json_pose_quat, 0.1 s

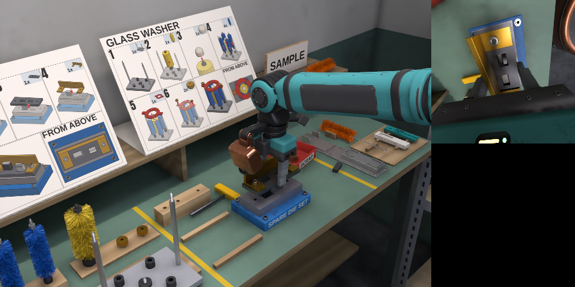R 701 23 96, 0 0 -100, -100 -4 0, 56. Camera 18 713 749, 69 -53 -50, -62 -78 -4
{"arm": {"position": [0.701, 0.023, 0.096], "rotation": [0.002, 0.720, -0.694, 0.001], "gripper": 0.056}}

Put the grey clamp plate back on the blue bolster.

{"arm": {"position": [0.701, 0.023, 0.092], "rotation": [0.001, 0.720, -0.694, 0.002], "gripper": 0.046}}
